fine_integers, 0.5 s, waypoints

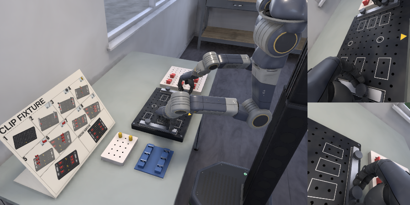R 385 -64 35, -2 0 -100, 94 -33 -2, 28, tips 14 25 124, 24 68 125, 6 67 125, -11 43 56, -22 42 51. L 389 237 34, 0 0 -100, -66 75 0, 27, tips 15 -26 124, 24 -68 125, 6 -67 125, -10 -43 56, -22 -42 51. Base. Camera 196 962 709, 28 -76 -59, -94 -35 1
38533,-6441,3460,-25511,-18123,225,2754,1427,2517,12420,2424,6803,12523,623,6738,12514,-1054,4258,5563,-2209,4194,5069,38911,23652,3422,11100,-29363,-49,2682,1497,-2552,12399,2388,-6773,12537,593,-6694,12481,-1047,-4278,5592,-2185,-4162,5117,0,0,0

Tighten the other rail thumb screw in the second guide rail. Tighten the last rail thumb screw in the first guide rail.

38742,-6521,3456,-15546,-27222,80,2873,1530,2489,12420,2426,6787,12527,623,6792,12513,-1041,4063,6508,-2116,3960,5848,38775,23671,3360,22413,-21953,-29,2905,1495,-2446,12395,2385,-6866,12537,593,-6791,12481,-1036,-4011,6324,-2080,-3807,5739,3,1,0
